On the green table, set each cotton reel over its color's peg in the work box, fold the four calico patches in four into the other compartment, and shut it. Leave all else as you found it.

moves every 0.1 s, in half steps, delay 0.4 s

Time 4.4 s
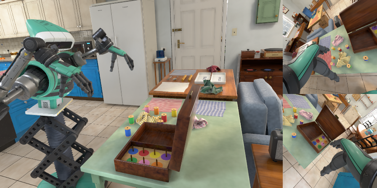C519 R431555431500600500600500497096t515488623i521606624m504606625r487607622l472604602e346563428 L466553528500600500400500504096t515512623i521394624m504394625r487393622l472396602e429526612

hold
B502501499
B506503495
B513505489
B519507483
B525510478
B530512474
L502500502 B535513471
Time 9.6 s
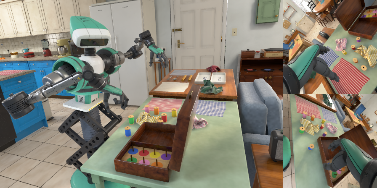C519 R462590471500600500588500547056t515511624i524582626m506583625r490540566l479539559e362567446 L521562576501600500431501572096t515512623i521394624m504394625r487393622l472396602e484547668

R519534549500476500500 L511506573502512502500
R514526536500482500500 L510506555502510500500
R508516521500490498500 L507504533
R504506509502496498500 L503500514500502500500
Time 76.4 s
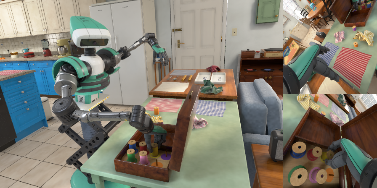C519 R502624433500600500563500578024t515527624i524567625m506566625r490543556l478542551e413577443 L526565608500600500445500583096t515512623i521394624m504394625r487393622l472396602e458549683

Rt500499500i500502500m500501500
Rt500499500i500502500m500502500
Rt500498500i500503500m500502500
Rt500494500i500506500m500506500r500499502l500499501
Rt500492500i500506500m500507500r500498504l500499503
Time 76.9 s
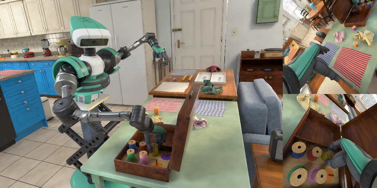C519 R502624433500600500563500578027t515526625i524568625m506567626r490543556l478542551e413577443 L526565608500600500445500583096t515512623i521394624m504394625r487393622l472396602e458549683

Rr500497505l500499503
Rr500499506l501499505
hold
Rr500501503l500500503
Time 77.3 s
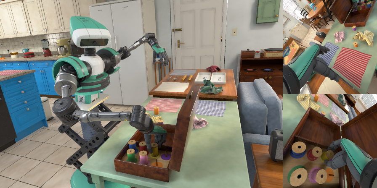C519 R502624433500600500563500578036t515522625i524574625m506572626r490543557l478541552e413577443 L526565608500600500445500583096t515512623i521394624m504394625r487393622l472396602e458549683

Rr500500502l500500502
hold
Rr500499501
Rr500499501l500500501
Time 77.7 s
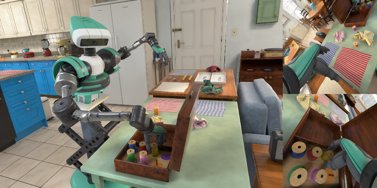C519 R502624433500600500563500578044t515517625i524576625m507576626r490541564l479540557e413577443 L526565608500600500445500583096t515512623i521394624m504394625r487393622l472396602e458549683

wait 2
R500478500t500498500i500503500m500503500
R498452502t500496500i500504500m500504500
R500426508l501499500
R500416520
R504436548
R508466578500502500500
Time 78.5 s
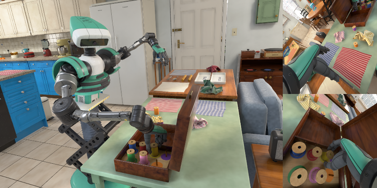C519 R502623433500600500563500578045t515517625i524577625m507577626r490540566l478540559e413576443 L526565608500600500445500583096t515512623i521394624m504394625r487393622l472396602e458549683

R508490596e485502497
R509498598e489502498
R509502598
R509502600
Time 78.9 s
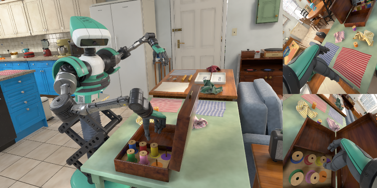C519 R503608438500600500563500578052t515513625i524580625m507580626r490540566l479539559e412573441 L526565608500600500445500583096t515512623i521394624m504394625r487393622l472396602e458548682

R509502600502502500500
R509502598
R509502598
R511500598
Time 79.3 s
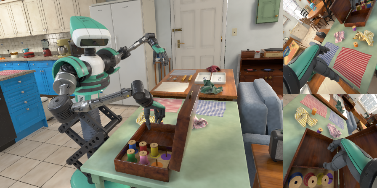C519 R504607459500600500564501577052t515513625i524580625m507580626r490540566l479539559e410574441 L526565608500600500445500583096t515512623i521394624m504394625r487393622l472396602e458549682

R511500600500502498500
R509502600
R509502600e539510518
R509502598
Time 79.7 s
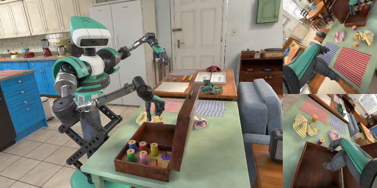C519 R506607480499600500564500577052t515513625i524580625m507580626r490540566l479539559e414577443 L526565608500600500445500583096t515512623i521394624m504394625r487393622l472396602e458549682

R509500598
R509500600
R509502600500502500500
R509502598
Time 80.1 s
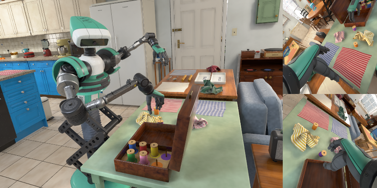C519 R508608501500600500565500576052t515513625i524580625m507580626r490540566l479539559e421580447 L526565608500600500445500583096t515512623i521394624m504394625r487393622l472396602e458549682

R509500598
R509502598
R509504598502502498500
R510510596
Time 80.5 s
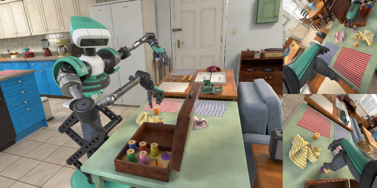C519 R510608522500600500565500576052t515513625i524580625m507580626r490540566l479539559e432582454 L526565608500600500445500583096t515512623i521394624m504394625r487393622l472396602e458549682

R507534580
R505560560e516518536
R503576532
R502576510
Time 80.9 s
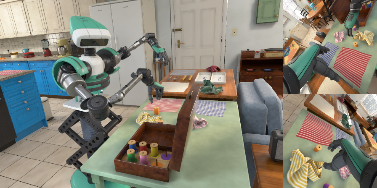C519 R511609543500600500566500575052t515513625i524580625m507580626r490540566l479539559e443585464 L526565608500600500445500583096t515512623i521394624m504394625r487393622l472396602e458549682

R498564500500500500500
R500546498
R500524498
hold
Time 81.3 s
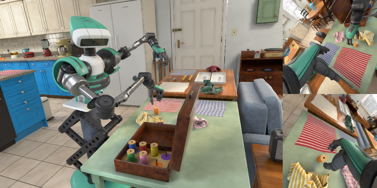C519 R513619556500600500566500575052t515513625i524580625m507580626r490540566l479539559e447588472 L526565608500600500445500583096t515512623i521394624m504394625r487393622l472396602e458548682

hold
hold
hold
hold
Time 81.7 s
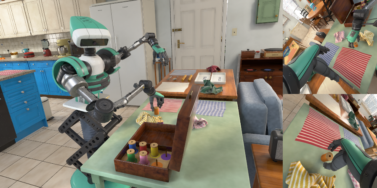C519 R513630556500600500566500575052t515513625i524580625m507580626r490540566l479539559e444592473 L526565608500600500445500583096t515512623i521394624m504394625r487393622l472396602e458549683

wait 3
R500500498t500506500i500495500m500494500
R499500496
Rt500506500i500495500m500494500
Rt500505500i500495500m500494500
Rt500505500i500495500m500494500
Rt500505500i500495500m500494500
